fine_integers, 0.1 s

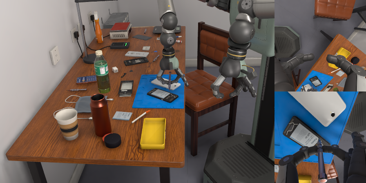R 457 -156 61, 1 5 -100, -95 31 0, 5, tips 0 -13 129, 23 81 144, 0 10 131, -23 81 144. L 473 287 217, 18 1 -98, 98 -2 18, 26, tips 0 23 129, 23 -102 129, 0 -21 131, -23 -102 129. Base. Camera 1066 996 770, -30 -81 -49, -92 39 -8
45736,-15636,6058,-18276,25090,465,508,0,-1289,12887,2303,8100,14428,0,988,13065,-2303,8101,14427,47309,28706,21723,21480,21088,2078,2612,0,2308,12910,2303,-10236,12906,0,-2074,13113,-2303,-10232,12927,0,0,0

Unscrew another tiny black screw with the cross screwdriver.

45626,-15805,5894,-24189,19540,723,0,0,805,11189,2303,8152,14386,0,-2401,9864,-2303,8152,14387,47332,28704,21704,21481,21089,2071,2654,0,2361,12916,2303,-10206,12906,0,-2085,13104,-2303,-10236,12925,5,1,1
